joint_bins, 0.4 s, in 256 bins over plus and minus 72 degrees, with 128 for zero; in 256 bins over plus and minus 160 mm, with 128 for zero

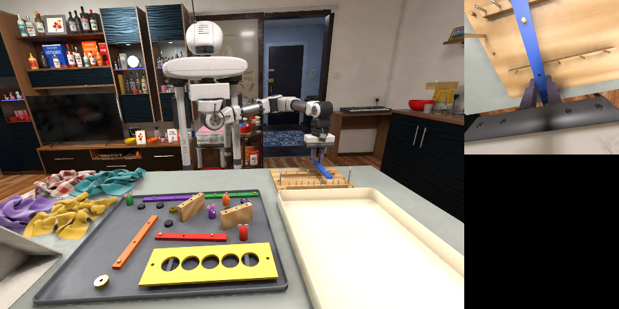R joints -98 99 89 98 81 90 15, 584 393 70, -1 0 -100, -25 -97 0, 19. Torso joints 556. Base. Camera 1324 -145 411, -92 21 -33, 23 97 -4

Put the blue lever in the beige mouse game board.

128 128 128 128 128 128 128 0 128 128 128 128
